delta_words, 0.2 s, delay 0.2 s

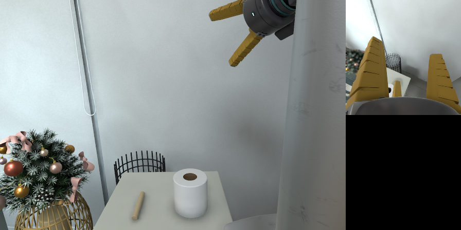R 147 -48 545, -36 32 87, 86 -25 45, 101. Camera 424, -1 25 97, 100 5 0

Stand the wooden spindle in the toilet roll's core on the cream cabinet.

R left 7 down 5 tipnear 2 ccw 1 tipright 2 close 12
